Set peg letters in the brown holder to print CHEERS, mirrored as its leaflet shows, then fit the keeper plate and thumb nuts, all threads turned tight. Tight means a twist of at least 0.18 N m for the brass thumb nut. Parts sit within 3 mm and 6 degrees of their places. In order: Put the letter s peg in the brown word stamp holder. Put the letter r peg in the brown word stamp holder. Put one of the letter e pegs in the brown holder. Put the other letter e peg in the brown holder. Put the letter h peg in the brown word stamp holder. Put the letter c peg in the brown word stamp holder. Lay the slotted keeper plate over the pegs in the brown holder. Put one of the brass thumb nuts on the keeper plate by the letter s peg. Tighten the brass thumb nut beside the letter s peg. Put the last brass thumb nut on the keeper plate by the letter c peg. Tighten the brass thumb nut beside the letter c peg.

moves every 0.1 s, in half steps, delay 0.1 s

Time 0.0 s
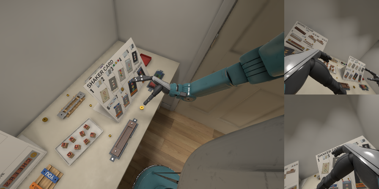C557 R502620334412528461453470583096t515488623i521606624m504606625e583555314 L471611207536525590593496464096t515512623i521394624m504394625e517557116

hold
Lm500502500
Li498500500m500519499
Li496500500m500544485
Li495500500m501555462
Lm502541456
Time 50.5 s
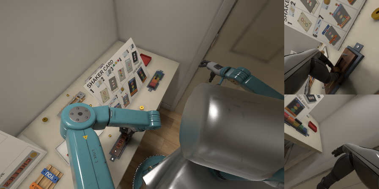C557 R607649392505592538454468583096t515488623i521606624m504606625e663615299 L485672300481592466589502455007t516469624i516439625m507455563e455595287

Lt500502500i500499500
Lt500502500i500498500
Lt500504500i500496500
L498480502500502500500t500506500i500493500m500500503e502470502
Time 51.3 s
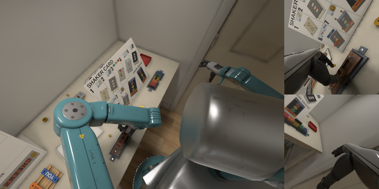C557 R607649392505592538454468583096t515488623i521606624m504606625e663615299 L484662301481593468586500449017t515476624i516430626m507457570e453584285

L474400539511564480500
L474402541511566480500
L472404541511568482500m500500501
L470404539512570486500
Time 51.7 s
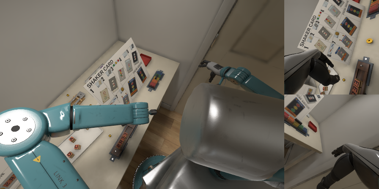C557 R607649392505592538454468583096t515488623i521606624m504606625e663615299 L479641310484597483556494417018t515477624i515430626m506457573e437569268

L470406539513570490500
L472412537513570492500
L473420535513572494500
L472434529514572498500
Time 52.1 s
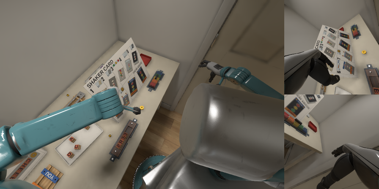C557 R607649392505592538454468583096t515488623i521606624m504606625e663615299 L473621318488599498508499400018t515477624i515430626m506457574e425567247

L471450521512572502500
L472472513511572504500
L472490505509572507500
L473512496508570511500
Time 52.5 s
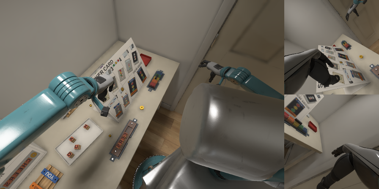C557 R607649392505592538454468583096t515488623i521606624m504606625e663615299 L468610324491599513457508410018t515477624i515430626m506457574e420573237

L475534486506570513500e491538493
L475562474503572516500e490544491
L476586463501572516500e490552489
L472604456499570516500e492554491
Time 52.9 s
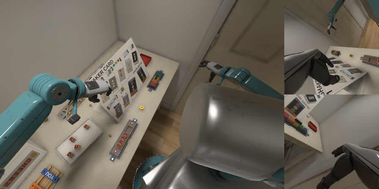C557 R607649392505592538454468583096t515488623i521606624m504606625e663615299 L462617321491597521418505443018t515477624i515430626m506457574e418581235

L470614452497568517500e494550491
L460616456498568514500e497548494
L449614460502568512500e500548498
L428602467505564505500e502546500
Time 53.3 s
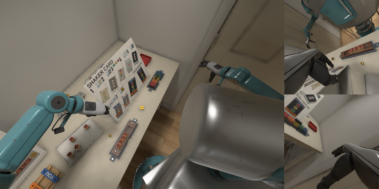C557 R607649392505592538454468583096t515488623i521606624m504606625e663615299 L456640312493597525401495490018t515477624i515430626m506457574e417592233

L405584479510558496500e505540507
L393564493513548490500
L393548504514538486500
L420538505510526488500
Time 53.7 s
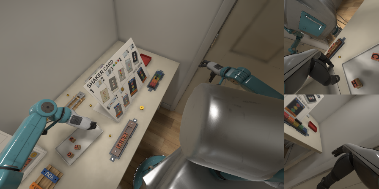C557 R607648392505592538454468583096t515488623i521606624m504606625e663615299 L438658307506595532405496531018t515477624i515430626m506457574e418601234

L454534504507514495500
L478528504504506499500
L488518504
L492510501
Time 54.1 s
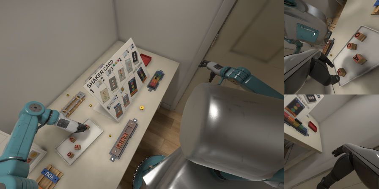C557 R607649392505592538454468583096t515488623i521606624m504606625e663615299 L427665308517592535410500543018t515477624i515430626m506457574e420606241

L496504501
L498502500500502500500
hold
hold
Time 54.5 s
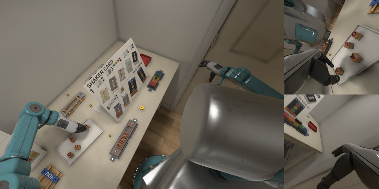C557 R607649392505592538454468583096t515488623i521606624m504606625e663615299 L426667308517592535410500544018t515477624i515430626m506457574e420607242

hold
L509504505
L517508507
L520516509
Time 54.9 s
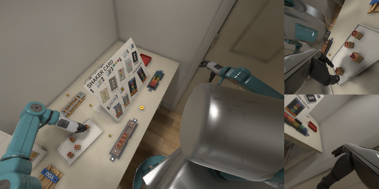C557 R607649392505592538454468583096t515488623i521606624m504606625e663615299 L427668309517592535410500544018t515477624i515430626m506457574e421607242

L513522508
L507526505
L502524502t500498500i500504500
L500516500t500496500i500506500
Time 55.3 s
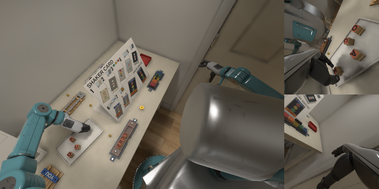C557 R607649392505592538454468583096t515488623i521606624m504606625e663615299 L429672310518592535410500544018t515477624i515430626m506457574e421610243

L500510500t500496500i500506500
Lt500496500i500506500
Lt500496500i501506500
Li501507499
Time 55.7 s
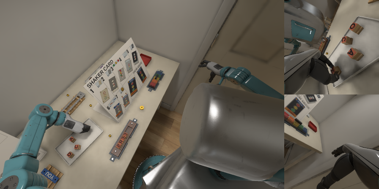C557 R607649392505592538454468583096t515488623i521606624m504606625e663615299 L429674310517592535410500544010t515472624i515437626m506457574e422611244

Lt500496500i501507499
Lt500498500i500504499
Lt501493498i501507498m500500498
Lt501488496i501511496m500500497
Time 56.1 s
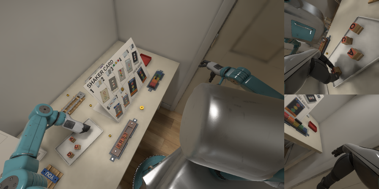C557 R607649392505592538454468583096t515488623i521606624m504606625e663615299 L429674310517592535410500544008t515472625i516440626m506457574e422611244

Lm500500497
Lt501487497i502512496m500500497
L500484500m500500497e495484495
L500454500m500500497
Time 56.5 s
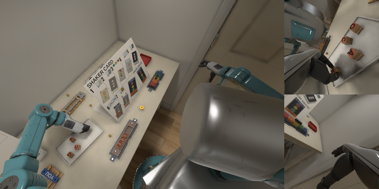C557 R607649392505592538454468583096t515488623i521606624m504606625e663615299 L429674310517592535410500544007t515470624i516441625m506457570e422611244

L516426499498492502500t501488497m500500497
L542412497493476505500
L570416496487458506500m500500497
L595428498485442507500e485458448
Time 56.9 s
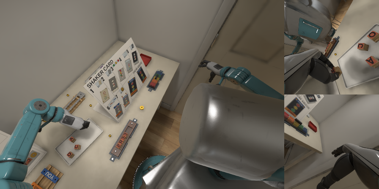C557 R607649392505592538454468583096t515488623i521606624m504606625e663615299 L435658310510594534406499533007t516470624i516441625m506456567e419604238

L600428506487434504500m500500497e490456461
L589414514492430499500e494454475
L573398524495430493500e498450488
L558386533498434488500m500499498e502446502
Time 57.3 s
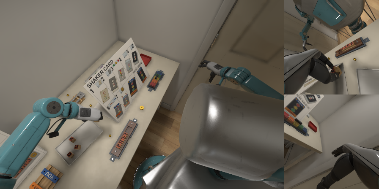C557 R607649392505592538454468583096t515488623i521606624m504606625e663615299 L453642311493596527401497486007t516470624i516441625m506456564e416595230

Re498506498 L547380539500436486500e504444510
L537380540501438484500e506444513
L535392539501436482500e511440518
L534414531497432484500
